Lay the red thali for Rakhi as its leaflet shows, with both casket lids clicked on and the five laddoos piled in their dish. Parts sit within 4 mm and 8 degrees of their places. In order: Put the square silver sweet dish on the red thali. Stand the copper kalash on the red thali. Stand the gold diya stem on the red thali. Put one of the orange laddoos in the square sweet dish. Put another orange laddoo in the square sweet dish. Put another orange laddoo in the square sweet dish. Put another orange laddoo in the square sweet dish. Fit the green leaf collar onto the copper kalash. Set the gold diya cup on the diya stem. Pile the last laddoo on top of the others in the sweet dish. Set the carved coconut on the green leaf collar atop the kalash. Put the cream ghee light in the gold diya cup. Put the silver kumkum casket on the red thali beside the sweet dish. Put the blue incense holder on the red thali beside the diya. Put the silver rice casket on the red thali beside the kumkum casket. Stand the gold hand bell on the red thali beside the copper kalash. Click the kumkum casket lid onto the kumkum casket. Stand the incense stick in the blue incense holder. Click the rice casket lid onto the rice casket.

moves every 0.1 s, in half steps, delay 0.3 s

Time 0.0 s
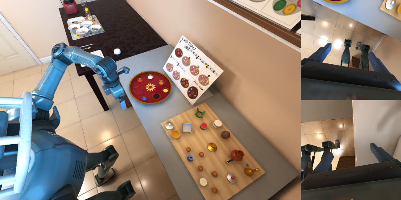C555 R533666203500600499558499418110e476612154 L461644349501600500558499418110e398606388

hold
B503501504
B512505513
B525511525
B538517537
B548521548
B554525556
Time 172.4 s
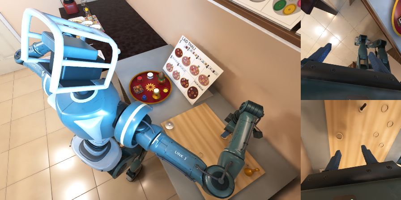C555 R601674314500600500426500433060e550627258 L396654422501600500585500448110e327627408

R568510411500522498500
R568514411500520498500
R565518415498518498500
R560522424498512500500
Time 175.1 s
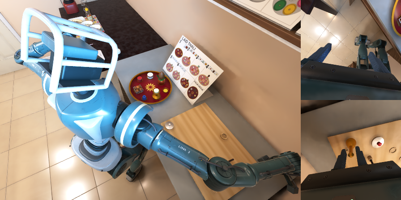C555 R629694276500600499411500455019e555628264 L396654422501600500585500448110e327626408

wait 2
R497484504
R490466513
R472460538500494500500
R454464564500486500500
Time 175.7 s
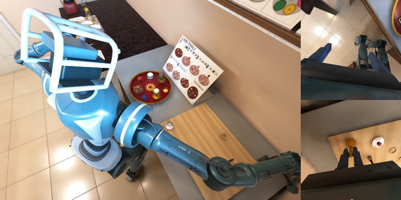C555 R629694276500600499411500455015e555628264 L396654422501600500585500448110e327627408

R440472580500480500500e476500468 Le498500500
R434478587500478500500
R434486591502474500500
R434490591500472502500
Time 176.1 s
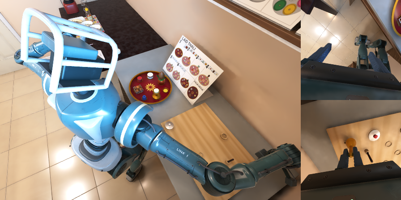C555 R620686287501600499415500447015e550627258 L396654422501600500585500448110e327626408

R432492591500470502500
R434492593500468502500
R434496591500468502500
R434498591500468500500
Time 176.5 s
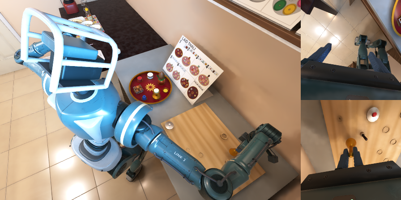C555 R608684304501600499425500434015e549627257 L396654422501600500585500448110e327626408

R434498591502466500500
R434498591502464500500
R434498591500464502500
R434498591500464502500
